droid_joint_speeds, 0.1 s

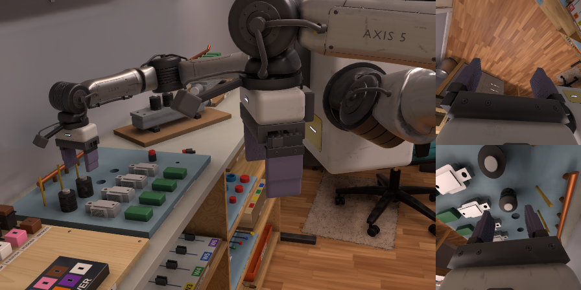R joints 80 33 -80 82 -99 93 -8, 609 -194 1009, 0 0 -100, 83 -56 0, 58. L joints 31 114 -9 127 121 -96 30, 283 440 1239, 0 0 -100, 0 -100 0, 94. Torso joints 524. Base. Camera 417 944 1476, -13 -92 -37, -99 16 -5

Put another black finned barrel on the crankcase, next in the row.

[0.00, 0.00, 0.00, 0.00, 0.00, 0.00, 0.00, 0.39, 0.00, 0.00, 0.00, 0.00, 0.00, 0.00, 0.00, 0.00, 0.000, 0.000, 0.000, 0.00]
